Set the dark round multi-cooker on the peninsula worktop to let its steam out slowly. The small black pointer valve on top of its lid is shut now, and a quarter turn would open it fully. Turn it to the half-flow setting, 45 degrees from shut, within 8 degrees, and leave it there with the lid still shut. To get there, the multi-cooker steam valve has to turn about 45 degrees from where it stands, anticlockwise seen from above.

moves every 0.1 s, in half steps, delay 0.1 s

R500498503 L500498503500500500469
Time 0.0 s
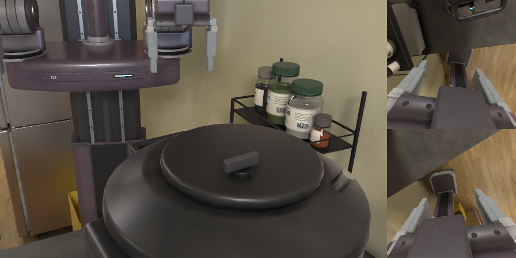C524 R399553424500600500401500488094e392460484 L493552436500600500401500487094e486460495

L501498496497500500500
L503498484493500499460
L507498461488500498468
L510498438481500497464
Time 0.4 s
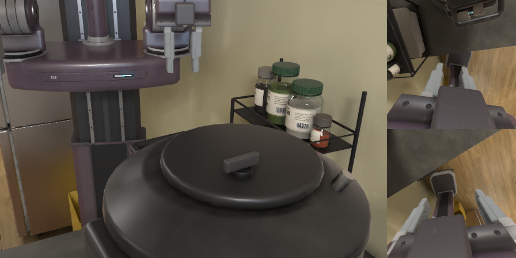C524 R399553424500600501401500488094e392460483 L494552433500600497401500487031e486460495

L514496418475500495500
L519494403470500495500
L520494396467500496500
L521492395467498496500
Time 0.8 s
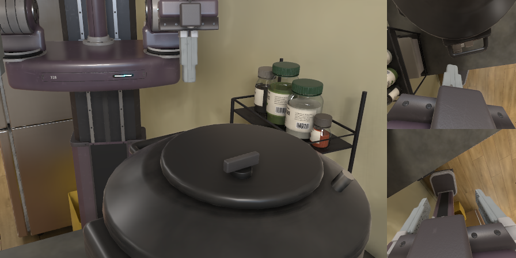C524 R399553424500600501401500488094e392460484 L497552413503598478401500487000e487463488

L521492395467498496500
L520492396465500494500
L520492396465500494500
L519490393465500494500
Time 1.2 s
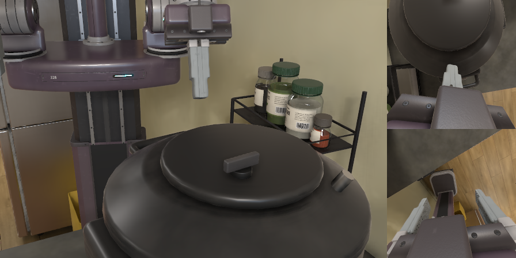C524 R399553424500600500401500488094e392460484 L501550390506589456401500487000e489468478

L519492393465500494500
L520494396465500494500
L519494403467500496500
L517494415470500495500
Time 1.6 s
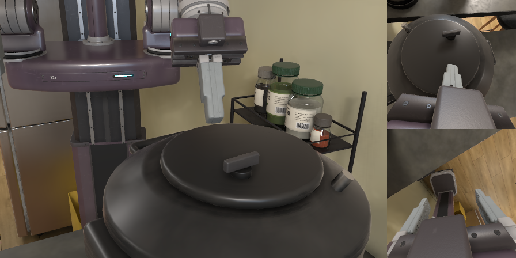C524 R399553424500600500401500488094e392460484 L505550366509576436401500487000e491476467

L513496438477498496500
L508496460484500497500
L504496480
L501496496496500499500
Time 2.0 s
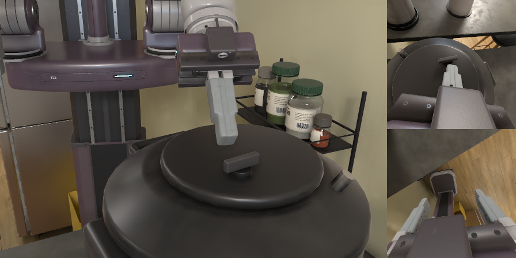C524 R399553424500600501401500488094e392460484 L507550353510567426401500487000e492483460

hold
hold
hold
hold
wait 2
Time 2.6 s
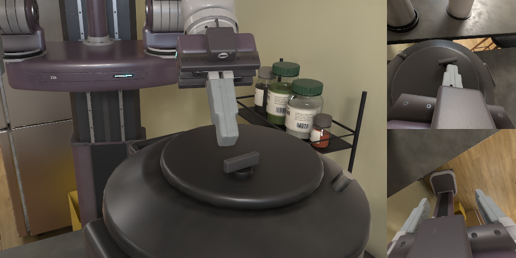C524 R399553424500600501401500488094e392460484 L507549353510566425401500486000e492484459

L499496504
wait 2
L500498503
L499498502
L495500496
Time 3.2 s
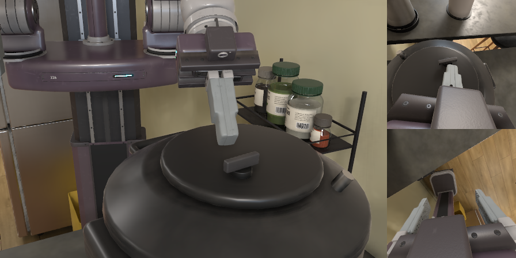C524 R399553424500600501401500488094e392460484 L507549353510566425401500486000e492484459

L491502489
L487504481
L485504477
L490506481
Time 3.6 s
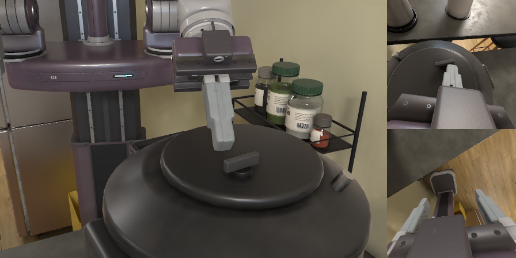C524 R399553424500600501401500488094e392460484 L505550349510566425401500486000e491487456

L494504485
L500500487
L505498488
L508496491
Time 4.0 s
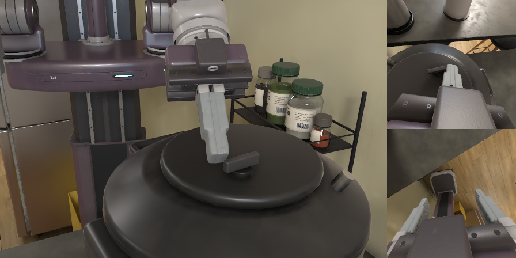C524 R399553424500600501401500488094e392460484 L504551346510566426401500486000e491490454

L509496486
L513498482
L514498480
L514498483
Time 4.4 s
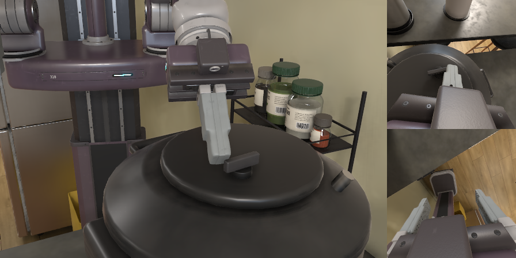C524 R399553425500600500401500488094e392460484 L505551345510567426401500486000e491493453

R503500497 L513500485
L512510492500498500500
hold
hold
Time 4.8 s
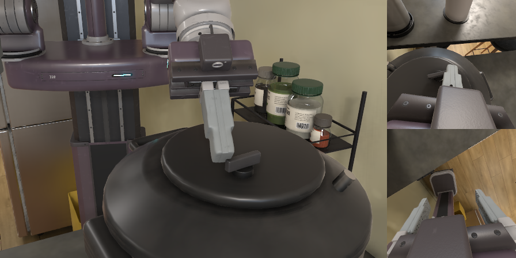C524 R398553425500600500401500488094e392460483 L505549343510566425401500486000e492493452

hold
L510508498499500502500
L507502504497502503500
L506492515496504505500
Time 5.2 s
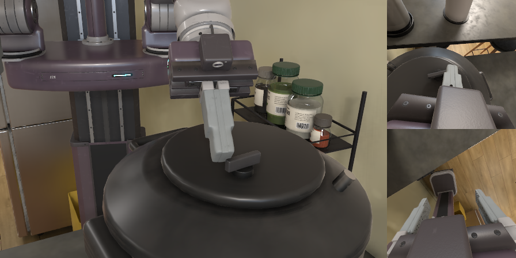C524 R399553425500600500401500488094e392460484 L505549343509565425401499486000e492493452

L508486528495504506540
L519484534495504506540
L525486532495504506540
R499498504 L523492522496502505523
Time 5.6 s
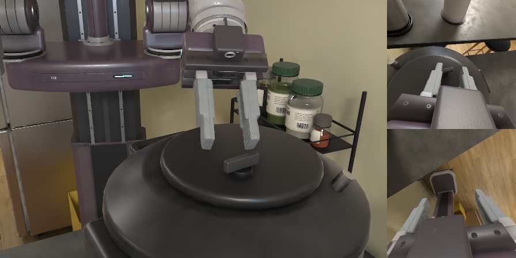C524 R399553424500600501401500488094e392460484 L508547348504563422401494490047e494487457

L517498511497502503500
R500500500
hold
hold
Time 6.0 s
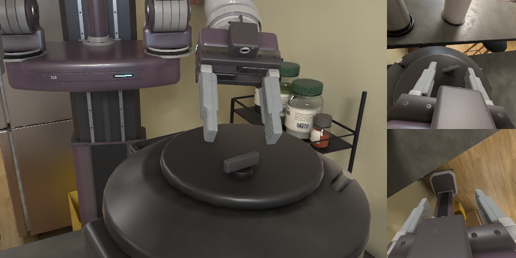C524 R399553424500600501401500488094e392460484 L511547350501561421401491491060e497486459

R499498504
hold
hold
L499500504
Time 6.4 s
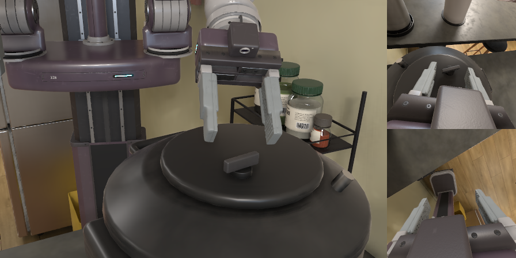C524 R399553424500600501401500488094e392460484 L511547350502561421401491491060e496486459

hold
hold
L499498504
hold
hold
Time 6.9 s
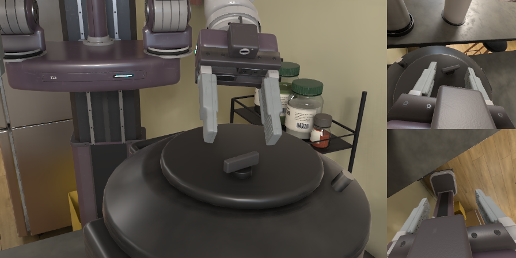C524 R399553424500600501401500488094e392460484 L511547350502562421401491491060e496486459

L498502499
L499508492
L500516482
L499520476499500502492
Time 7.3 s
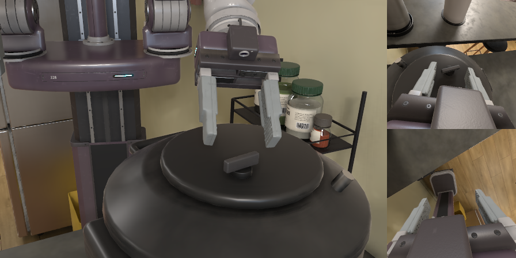C524 R399553424500600501401500488094e392460484 L511548349502562421401491491060e497487458

L500516479
L500510487
hold
hold
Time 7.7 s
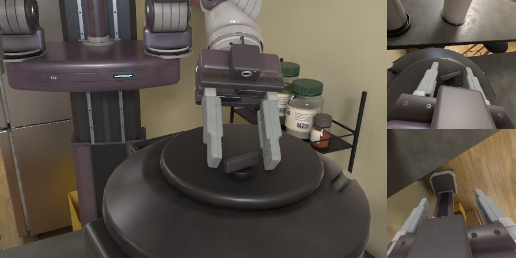C524 R399553424500600501401500488094e392460484 L511552344501561421401491491052e497492454

hold
L500498503500500500482
hold
hold
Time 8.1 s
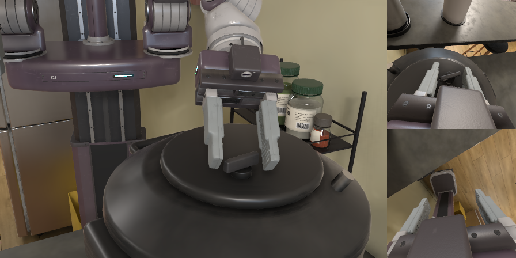C524 R399553424500600500401500488094e392460484 L511552344501561421401491491043e497493454

hold
hold
L500500503500494500500
L500500503500488500500
L503500503500480500500
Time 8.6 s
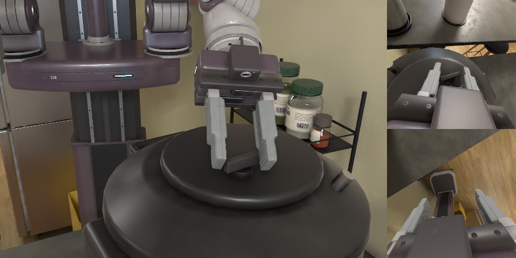C524 R399553424500600501401500488094e392460484 L511552344503561421401491489043e497492454

L502500504500476500500
L500500503500474500500
L500500503500470500500
R500498503 L502500504500468500500
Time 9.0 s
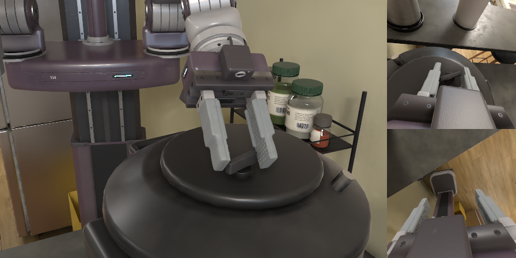C524 R399553424500600500401500488094e392460484 L512552344520561424406491467043e492492453

L502500504500466500500
L502500504500462500500
L502500504500462500500
L502500504500462500500
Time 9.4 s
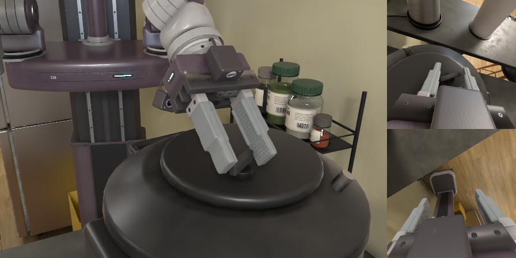C524 R399553424500600501401500488094e392460484 L512552345538561430416491446043e488495451

L505500504502464501500
L503500505502466501500
L502500504500474500500
L502500504500482500500
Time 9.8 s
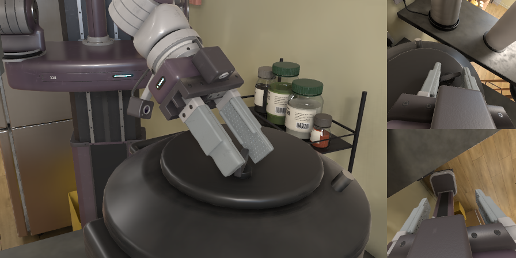C524 R399553424500600501401500488094e392460484 L513552345555561443434491425043e482503446

hold
L500500503500496500500
hold
hold
